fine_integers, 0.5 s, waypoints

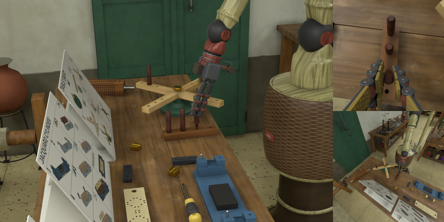R 514 29 877, 31 0 -95, 0 -100 0, 16. Base. Camera 1078 1466 1536, -28 -88 -39, -95 32 -3
51379,2879,87730,-31010,65,-4926,1596,0,0,0

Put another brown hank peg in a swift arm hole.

48589,-4219,95546,-31056,957,-5022,720,11,2,0
